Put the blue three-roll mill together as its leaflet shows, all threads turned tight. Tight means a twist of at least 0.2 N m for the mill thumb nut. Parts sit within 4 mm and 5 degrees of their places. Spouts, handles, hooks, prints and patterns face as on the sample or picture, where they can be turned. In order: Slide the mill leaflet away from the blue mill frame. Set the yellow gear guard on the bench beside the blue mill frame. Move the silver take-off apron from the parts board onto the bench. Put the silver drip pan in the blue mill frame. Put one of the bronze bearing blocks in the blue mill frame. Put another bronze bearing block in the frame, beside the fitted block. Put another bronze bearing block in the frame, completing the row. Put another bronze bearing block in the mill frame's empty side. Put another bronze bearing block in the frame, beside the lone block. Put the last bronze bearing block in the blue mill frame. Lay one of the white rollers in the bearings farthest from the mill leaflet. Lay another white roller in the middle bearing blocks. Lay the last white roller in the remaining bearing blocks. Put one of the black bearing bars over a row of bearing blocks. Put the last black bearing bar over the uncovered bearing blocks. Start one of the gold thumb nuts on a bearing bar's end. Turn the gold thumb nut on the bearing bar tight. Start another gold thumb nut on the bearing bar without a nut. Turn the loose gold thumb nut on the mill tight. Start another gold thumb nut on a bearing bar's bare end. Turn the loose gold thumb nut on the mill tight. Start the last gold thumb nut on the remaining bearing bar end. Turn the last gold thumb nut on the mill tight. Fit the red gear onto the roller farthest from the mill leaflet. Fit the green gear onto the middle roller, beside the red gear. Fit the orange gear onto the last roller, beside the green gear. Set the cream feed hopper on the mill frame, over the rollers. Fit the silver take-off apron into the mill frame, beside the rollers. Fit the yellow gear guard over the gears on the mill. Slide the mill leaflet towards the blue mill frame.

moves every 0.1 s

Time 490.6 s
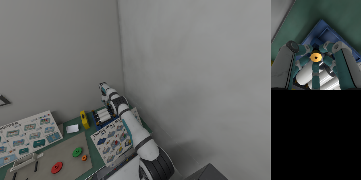C537 R421690434500600499535500406035t500475646i525492646m515521646r485521647l475492646e477607351

R501499499500499500500
Rt500502500i498501500m499498500r502498500l501501500
Rt500505500i495502500m497495500r504495500l505502500
Rt500508500i492503500m495493500r503496500l508503500
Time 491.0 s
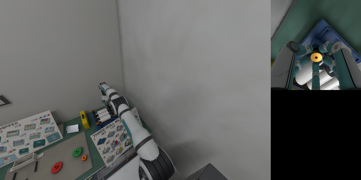C537 R421690434500600499536499407032t500476646i523493647m514520647r486519647l476492646e477607351

Rt500504500i495501500m497496500r503496500
Rt500504500i495501500m497496500r503495500
Rt500501499i498501499m499498499r501498499l501500499
R502499499t500506497i491503495m495492495r505494495l507502496
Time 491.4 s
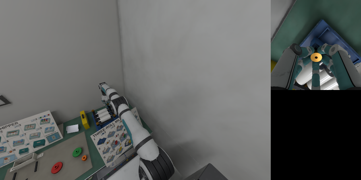C537 R421690434500600499536499407023t500481647i519494647m512516647r489515647l482494646e477607351

Rt500509495i487504492m492488492r507490492l512504493
Ri488504493l511504494
Rm493490494r506491495
hold
Rl510503495
hold
R501498499500507500500
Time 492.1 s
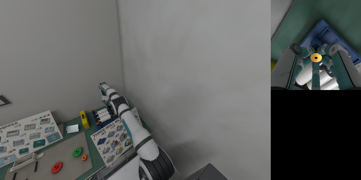C537 R421690434500600499536499407020t500481646i517494646m510515646r490514646l484495645e477607351

R501498499500526500500
R502498499500543500500
R502498499500551500500t500509495i488504493m493488493r506491494
R502498499500552500500t500511494i485505491m492486491r508488492l513504492
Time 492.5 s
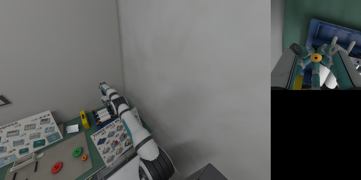C537 R421690434500600499480499402020t500482646i517494646m510515646r490514646l484495645e477607351

R502498499500552500500t500512493i484505490m491485490r509487491l515505491
R501498499500552500500
R501498499500552500500t500512494
R501497498500551500500r508487492l514505492
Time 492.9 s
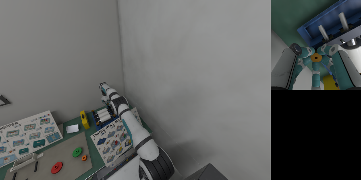C537 R421690434500600500416499446020t500482646i517494646m510515646r490514645l484495645e477607351

R501497498500551500500
R501498498500552500500
R501498498500552500500
R501498498500552500500
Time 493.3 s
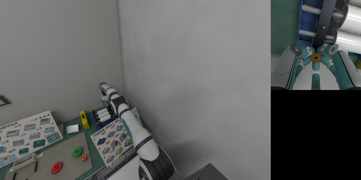C537 R421690434500600500402500522020t500482646i517494646m510515646r490514646l484495645e477606351

R501498498499552500500
R501498498499552500500
R501498499500551500500
R501498498500551500500
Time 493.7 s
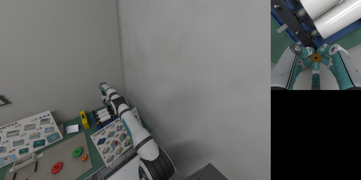C537 R421691434500600500447500585020t500482646i517494646m510515646r490514646l484495645e477607351

R501497498500552500500
R500498499500552500500
R500498499500552500500
R500497499500552500500i485506491m492485490
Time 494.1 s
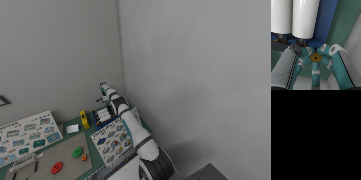C537 R421691434500600499524500597020t500482646i517494645m510515646r490514646l484495645e477607351

R500498499500552500500
R501498499500552501500
R501497499501551501500
R501497499500551500500
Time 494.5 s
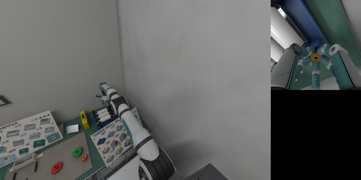C537 R421691434500600500586501551020t500482646i517495646m510515646r490514646l484495645e477606351

R500498499500552500500
R501498499500552500500
R501497499500552500500
R501498500500552500500
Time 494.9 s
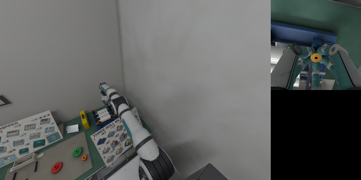C537 R421691434500600499596500474020t500482646i517495646m510515646r490514646l484495645e477607351

R501498499500550500500t500511494i486504493m494486492r506488493l512504493
R501497499500534500500t500504498i494502497m497494497r503495497l505501497
R501498499500513500500t500499500i500500499m499500500r500501500l499500500
Ri500500499m500501500
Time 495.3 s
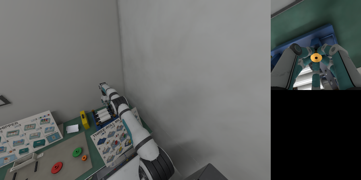C537 R421690434499600499572500430022t500481646i518494646m511516646r490515646l483495646e477607351

Rt500499500i501500500r499500500l499500500
R502498499r499500500
Rt500498500i502500500m501501500r498501500l498499500
Rt500494499i505498499m503504499r496504499l495498500
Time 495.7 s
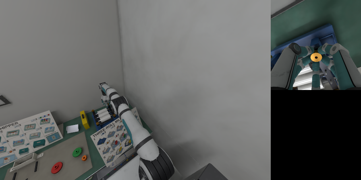C537 R421690434499600499572500431026t500479646i520494646m512517647r488517646l481494646e477607351

Rt500495500i505498500m504505500r496504500l494498501
Rm503503500
hold
Rl498499500
R501498499500499500500t500499500r500501500
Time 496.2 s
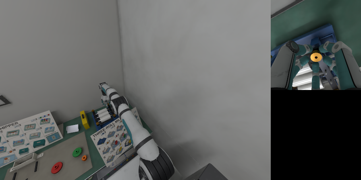C537 R421690434499600499572500431035t500475646i524492646m515521646r485520646l476493647e477607351

R501498499500483500500
R502499499501462500500
R502499499501451500500
R501498499500449500500
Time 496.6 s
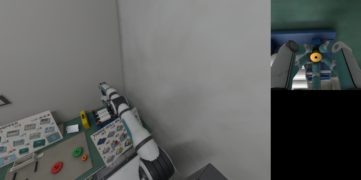C537 R421690434500600500596500472036t500474646i524492646m515521646r485521646l475492646e477606351

R501499499500448500500
R502499499500448501500
R502499499500449501500
R502499499500449500500
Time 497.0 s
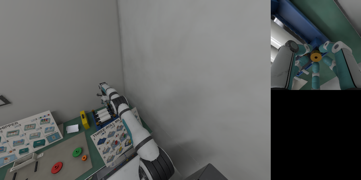C537 R421690434500600500587500549036t500474646i524492646m515521646r485521646l475492646e477606351

R501499499500448500500
R501499499500448500500
R502499499500448500500
R502499499500448501500
